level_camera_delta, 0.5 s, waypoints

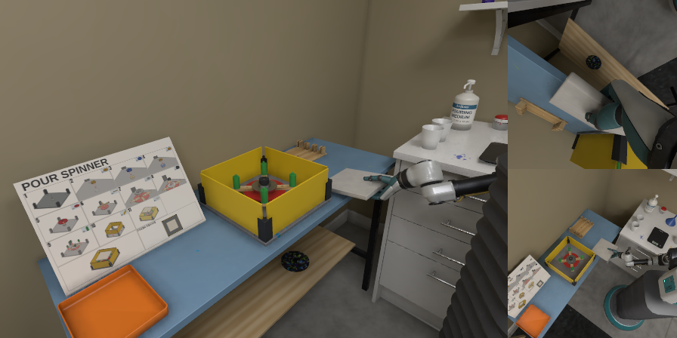R 392 538 961, -69 0 73, 0 100 0, 0, tips 15 40 124, 21 53 126, 4 54 125, -13 53 122, -28 65 109. Base. Camera 573, -2 44 90, 100 5 0

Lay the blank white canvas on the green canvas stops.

R511387499500501500500t501513496i500493497m500497499r500499500l501500500 B500500500
